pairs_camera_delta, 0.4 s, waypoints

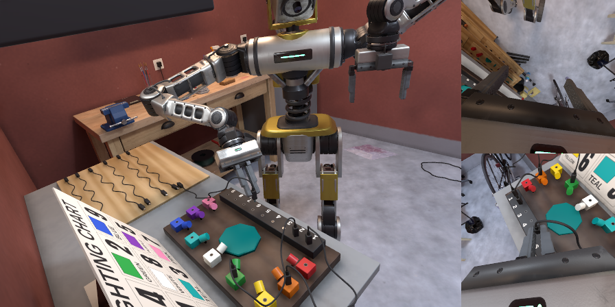R 54 93 692, 36 89 -28, -92 29 -25, 11. L 386 -153 728, 15 87 47, 96 -2 -27, 110. Base. Camera 524, -15 -87 -47

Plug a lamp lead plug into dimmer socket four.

R: position x=+11 y=+6 z=-10 rotation rx=+0.5 ry=+0.1 rz=-0.2 grip=-11 | L: position x=+0 y=+0 z=+0 | base forward=+0 left=+0 turn_left=+0.0
